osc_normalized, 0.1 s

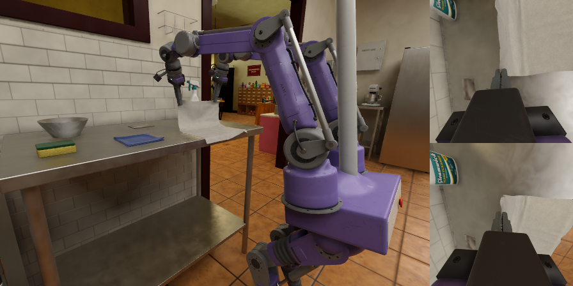R 565 -55 1053, 33 0 -94, -94 0 -33, 2. L 559 190 1045, 30 -37 -88, -94 0 -33, 2. Camera -283 774 1102, 69 -68 -25, -70 -71 2

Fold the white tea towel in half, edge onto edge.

[0.067, -0.003, -0.040, 0.005, 0.031, 0.000, 1.00, 0.067, -0.002, -0.035, 0.000, 0.034, 0.000, 1.00]
